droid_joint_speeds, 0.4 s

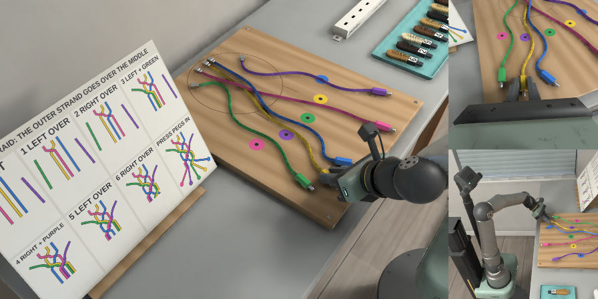R joints -57 0 5 118 -53 63 104, 373 281 16, 70 -20 -69, -28 -96 0, 17. Torso joints 244. Camera 184 870 751, 41 -52 -75, -79 -61 0

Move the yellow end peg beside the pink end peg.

[0.02, -0.06, -0.01, -0.08, 0.09, 0.05, -0.15, 1.00, 0.000]
